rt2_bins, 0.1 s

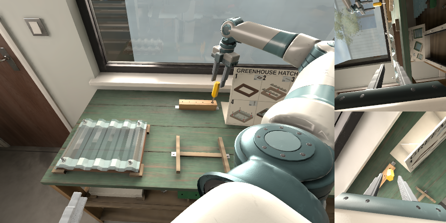R 411 -738 190, 0 0 -100, -95 31 0, 55. L 440 29 68, 67 -74 1, 0 0 -100, 40. Base. Head -45 44. Camera 110 -60 644, 51 -51 -70, -71 -71 0

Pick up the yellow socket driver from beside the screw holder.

0 128 128 115 128 128 128 146 128 128 128 128 128 128 175 128 128 128 128 128
